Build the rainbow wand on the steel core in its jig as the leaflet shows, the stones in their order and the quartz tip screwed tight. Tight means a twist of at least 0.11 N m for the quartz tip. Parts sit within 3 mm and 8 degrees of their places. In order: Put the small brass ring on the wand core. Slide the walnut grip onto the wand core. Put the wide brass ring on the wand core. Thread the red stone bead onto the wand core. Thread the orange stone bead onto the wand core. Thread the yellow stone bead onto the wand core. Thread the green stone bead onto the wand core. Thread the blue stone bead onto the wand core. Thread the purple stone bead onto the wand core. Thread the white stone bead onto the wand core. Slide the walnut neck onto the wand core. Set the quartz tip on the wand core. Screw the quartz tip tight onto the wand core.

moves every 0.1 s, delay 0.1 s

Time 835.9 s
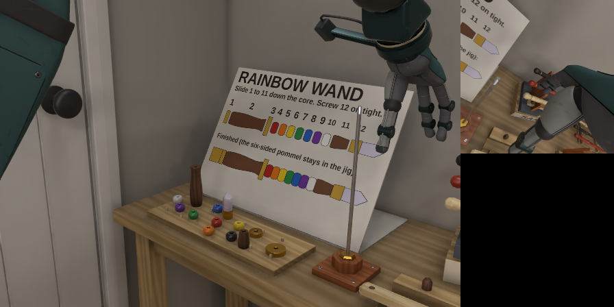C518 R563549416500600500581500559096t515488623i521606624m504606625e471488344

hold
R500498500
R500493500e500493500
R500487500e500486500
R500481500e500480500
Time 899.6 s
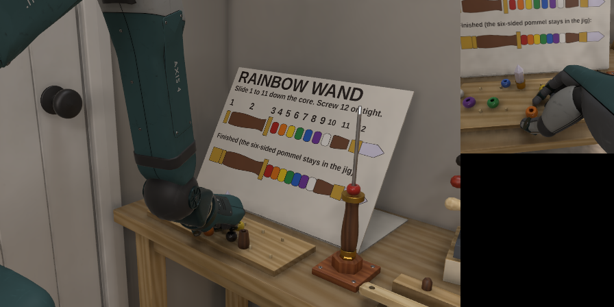C518 R492603455473574562592500540017t516524625i515569626m506544574e471482387

Ri500494500
Rt500502500i500493500
Rt500501499
Rt500505499i500496499
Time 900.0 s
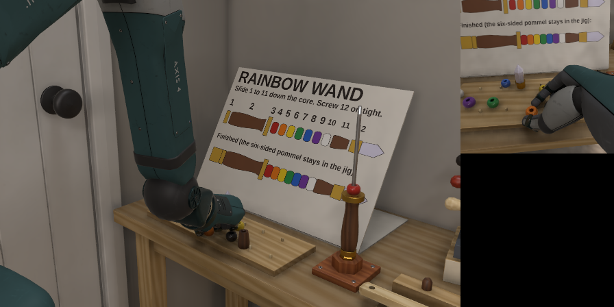C518 R492603455473574562592500540009t515529625i515563626m506544574e471482387

R499501500t501508498i501495498m500500497
Rt501508498
Rt501509498i501494498m500500497
Rt501507498i501493498m500500497
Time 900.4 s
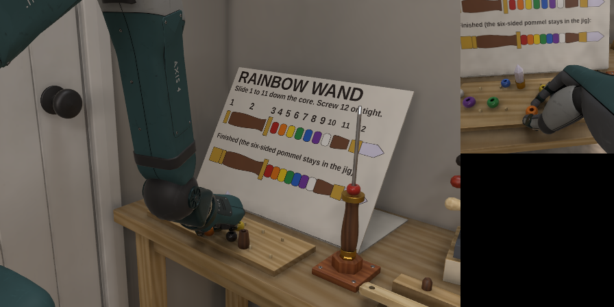C518 R492603455473574562592500540007t515531625i516562626m506544572e471482387

R500498501m500500497
R500493501
R501486500t500506499i500494499m500500497
R504479498500501500500t500505499i500495499m500500498
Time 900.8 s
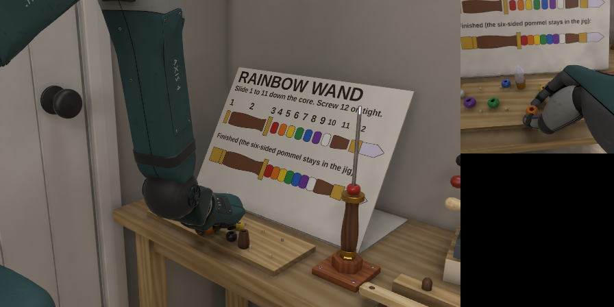C518 R492602455473574561592500540007t515531624i516562626m506544569e470481386

R511471494500502500500m500500499
R521464489500504500500
R528458485500506500500
R532456483500507500500
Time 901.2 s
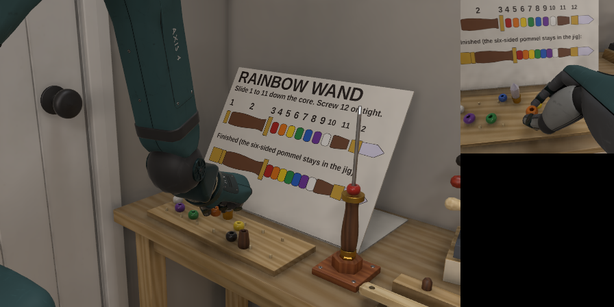C518 R497591453476574562593500537007t515531625i515562626m506544567e470472379

R533456483500507500500
R533456483500507500500
R533456483500507500500
R533456483500507500500
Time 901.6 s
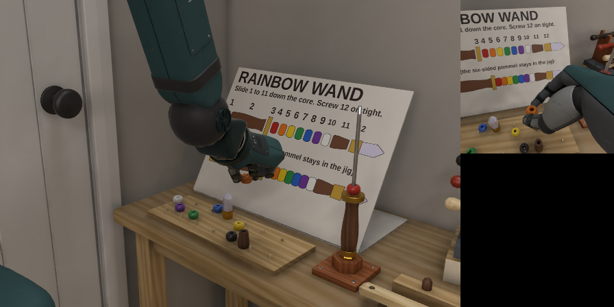C518 R510572446482574565596500527007t515531625i515562626m506544567e469459365

R534456483500507500500
R534456482500507500500
R534456482500507500500
R534456482500507500500
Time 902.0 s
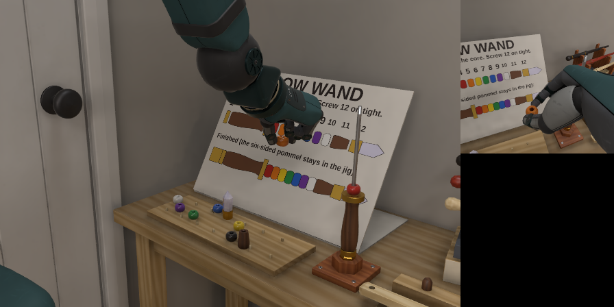C518 R524554439489574566599500516007t515531625i515562626m506544567e465451352

R534460482500507500500
R535468482500507500500
R533479483500507500500
R530490485500506500500
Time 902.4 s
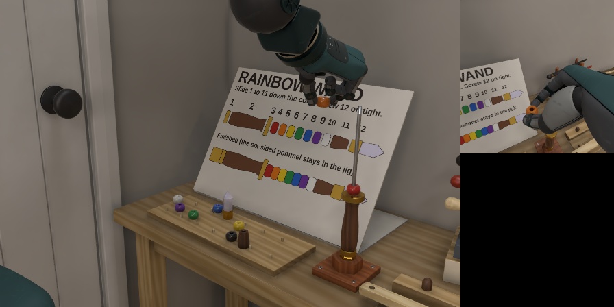C518 R538537432496574567600500506007t515531625i515562626m506544567e462447343

R523498488500504500500
R515502492499503500500
R508502495
hold
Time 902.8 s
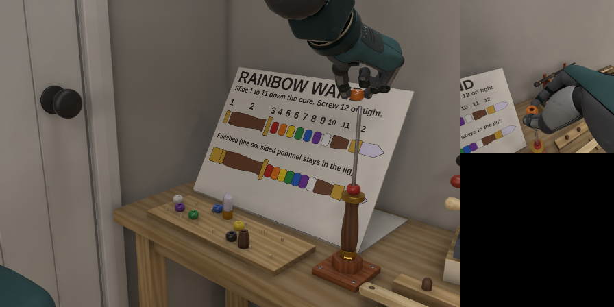C518 R547535427500574567600500499007t515531625i515562626m506544567e464447342

hold
R501500499
hold
hold
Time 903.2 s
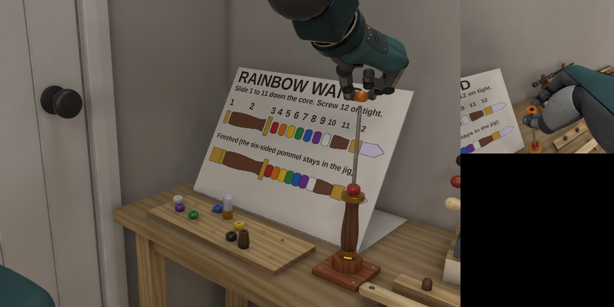C518 R548536427501575567600500499007t515531625i515562626m506544567e465448342

R500502500
R499504500
R499506500
R500509500
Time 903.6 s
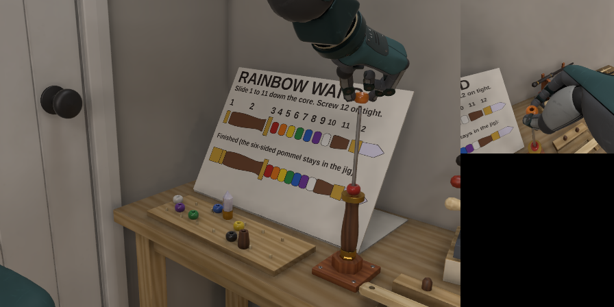C518 R548536426501575567600500499007t515531625i515562626m506544567e465448342

R500516500
R500524500
R500534500
R500541500
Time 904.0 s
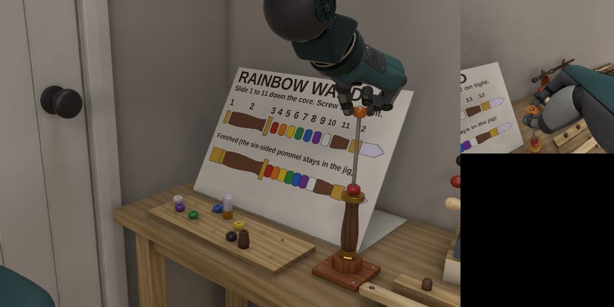C518 R548543426501575567600500499007t515531625i515562626m506544567e468449345

R500544500
R500542500
R500533500
R500524499
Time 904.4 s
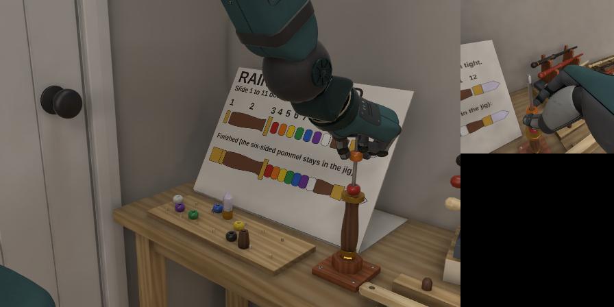C518 R548560427500575567600500499007t515531625i515562626m506544567e476456352

R500515499
R500509499
R500504500
hold
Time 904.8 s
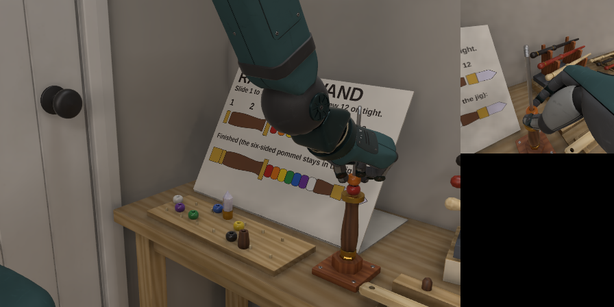C518 R548568427501575567600500499007t515531625i515562626m506544567e480459355

hold
Rt500503499i501497499
Rt501500500i500499500
Rt500498500i500502500
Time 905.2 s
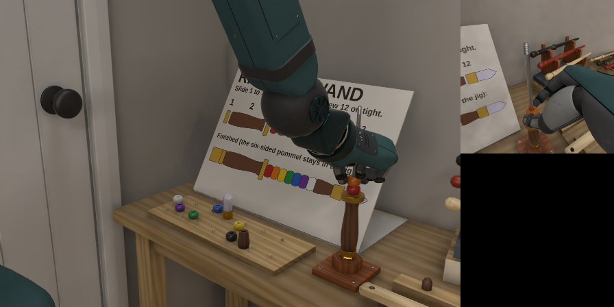C518 R548568427501575567600500499007t515531625i515562626m506544567e480460355

Rt500496500i499504500
Rt500493500i500508500m500500502
Rt500495500i500507500
Rt500498500i500504500m500501503
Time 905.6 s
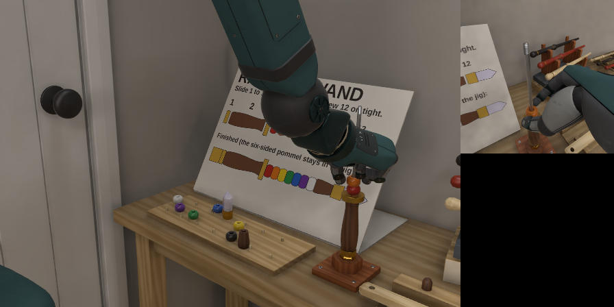C518 R548568427501575567600500499015t515525625i515568626m506544568e480460355

Ri500500499m500500502
Rm500500502
Rm500500502
R500496497m500500502
R500487491500501500500m500500502
R500475489501502500500
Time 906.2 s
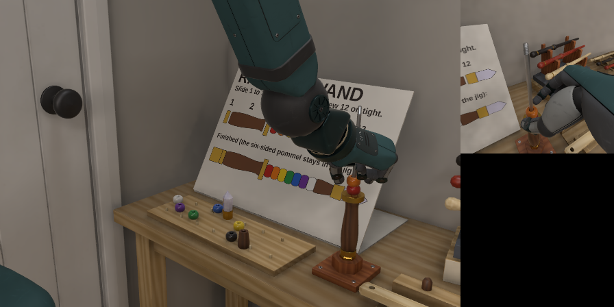C518 R548567426501575567600500499017t515525625i515569625m506544572e480459355

R500462493m500500502
R500453497
R500447499
R499445501499499500500
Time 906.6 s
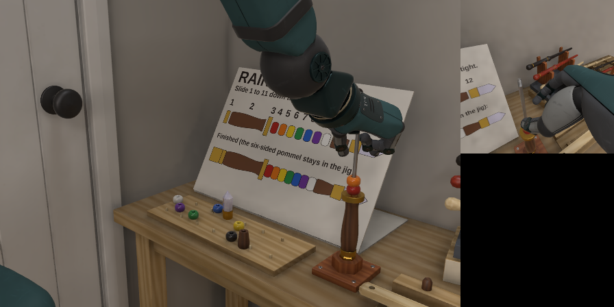C518 R548553423502574567600500497017t515525625i515569625m506544574e472452348

R496445504
R487457513499496500500
R474474525499493500500
R465494534499490500500
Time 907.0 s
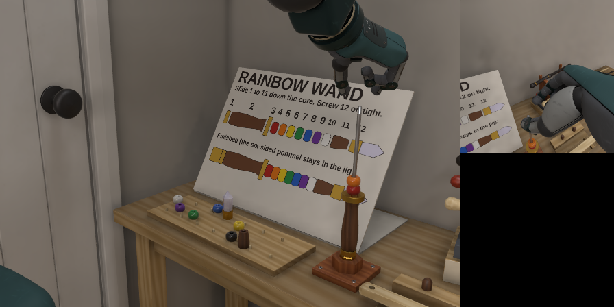C518 R546532425501575567600500499017t515525625i515569625m506544574e461446339

R462507536499489500500
R465521532500490500500
R470535526500492500500
R476545521500494500500
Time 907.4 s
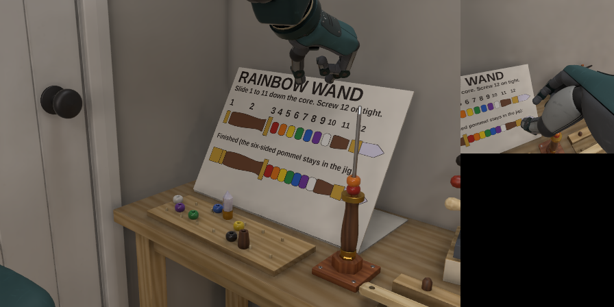C518 R531533438492576565599500513017t515525625i515569625m506544574e460446343

R480550516499495500500
R482552513499495500500
R483552512500496500500
R483552513500496500500
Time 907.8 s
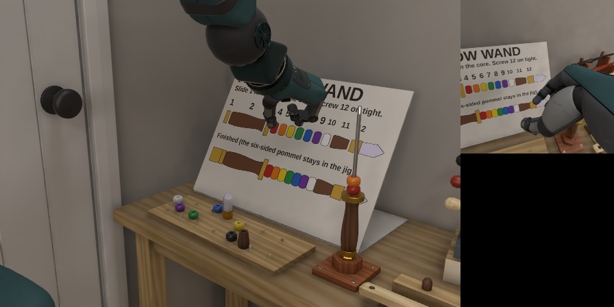C518 R523553445486576563598500521017t515525625i515569625m506544574e465452354

R483551512499496500500
R483551512499495500500
R482550513500495500500
R481546514500495500500
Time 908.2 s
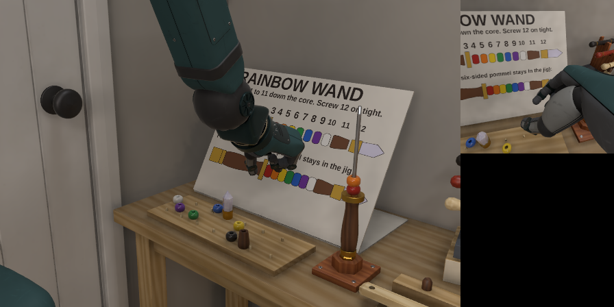C518 R516575450482577561596500528017t515525625i515569625m506544574e472463368

R482540514499495500500
R482532513500495500500
R483525512500496500500
R486517510500497500500
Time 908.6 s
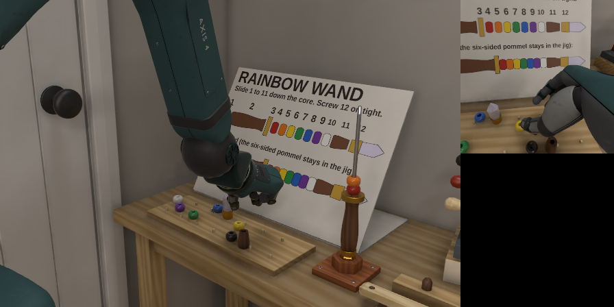C518 R507593457478578559594500535017t515525625i515569625m506544574e474476381

R491510507500498500500
R495504504
hold
hold
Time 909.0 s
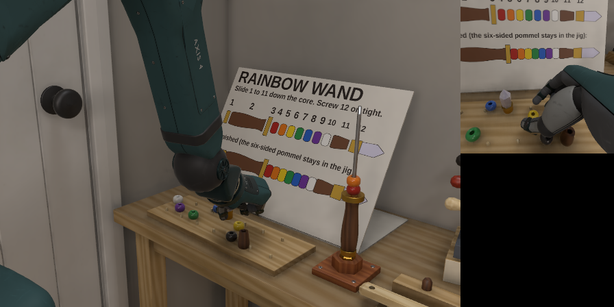C518 R504597459477578558593500537017t515525625i515569625m506544574e473478383

hold
R504506501
R507511502500501500500
R507513503
R504510502
